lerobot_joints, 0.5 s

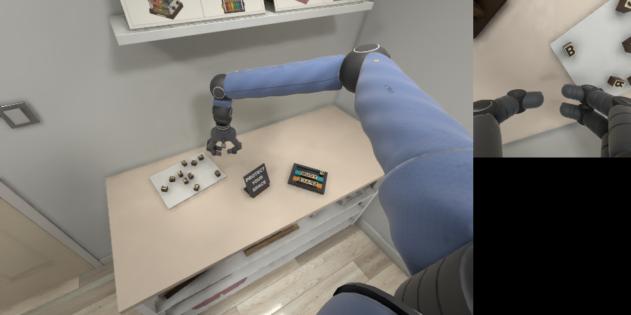R joints 90 35 -106 91 -70 -10 75, 863 -218 106, 16 -4 -99, 34 94 2, 24, tips 0 -24 159, 15 23 161, -15 23 160. Torso joints 792. Camera 136 -33 810, 67 -23 -70, -32 -95 0
{"j1.pos": 89.7, "j2.pos": 34.8, "j3.pos": -106.1, "j4.pos": 90.7, "j5.pos": -70.3, "j6.pos": -9.9, "j7.pos": 75.3, "grip.pos": 16, "thumb_x.pos": 0.0, "thumb_y.pos": -23.7, "thumb_z.pos": 159.1, "index_x.pos": 15.2, "index_y.pos": 22.6, "index_z.pos": 160.5, "middle_x.pos": -15.2, "middle_y.pos": 22.5, "middle_z.pos": 159.9, "t1.pos": 791.8}

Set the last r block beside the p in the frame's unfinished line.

{"j1.pos": 86.7, "j2.pos": 21.1, "j3.pos": -105.3, "j4.pos": 77.2, "j5.pos": -71.9, "j6.pos": -10.8, "j7.pos": 91.4, "grip.pos": 16, "thumb_x.pos": 0.0, "thumb_y.pos": -24.1, "thumb_z.pos": 159.2, "index_x.pos": 15.2, "index_y.pos": 22.8, "index_z.pos": 160.5, "middle_x.pos": -15.2, "middle_y.pos": 21.8, "middle_z.pos": 159.7, "t1.pos": 785.3}
